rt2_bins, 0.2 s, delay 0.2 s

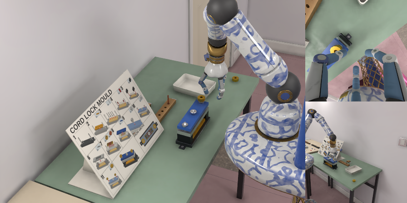R 361 -173 139, 1 0 -100, -96 -29 -1, 52, tips 0 -34 147, 30 17 146, -30 17 147. Base. Camera -193 1316 1209, 41 -71 -57, -88 -46 -5

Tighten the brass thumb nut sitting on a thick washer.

0 131 130 129 127 129 212 161 128 128 128 128 128 128 128 128 128 128 128 128
